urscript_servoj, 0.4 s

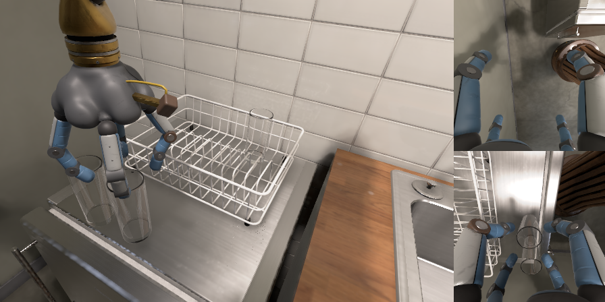R joints 54 70 -129 123 50 -72 -10, 438 -181 1031, 0 0 -100, -5 100 0, 88, tips 0 -54 179, 54 0 179, 0 54 179, -53 0 179. L joints -40 80 109 114 -73 -77 12, 571 373 1170, 0 0 -100, 0 -100 0, 195, tips 0 110 179, 110 0 179, 0 -110 179, -110 0 179. Torso joints 668. Camera 75 -241 1309, 77 -27 -58, -29 -95 7
servoj([0.9368, 1.2256, -2.2475, 2.1388, 0.8771, -1.2560, -0.1799]) # right
rq_move(140) # right
set_thumb([0.000, -0.054, 0.179]) # right
set_index([0.054, 0.000, 0.179]) # right
set_middle([0.000, 0.054, 0.179]) # right
set_ring([-0.053, 0.000, 0.179]) # right
servoj([-0.6926, 1.4003, 1.8969, 1.9916, -1.2735, -1.3485, 0.2094]) # left
rq_move(0) # left
set_thumb([0.000, 0.110, 0.179]) # left
set_index([0.110, 0.000, 0.179]) # left
set_middle([0.000, -0.110, 0.179]) # left
set_ring([-0.110, 0.000, 0.179]) # left
set_torso([0.668])

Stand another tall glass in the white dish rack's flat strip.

servoj([0.9371, 1.2192, -2.2538, 2.1288, 0.8709, -1.2486, -0.1836]) # right
rq_move(141) # right
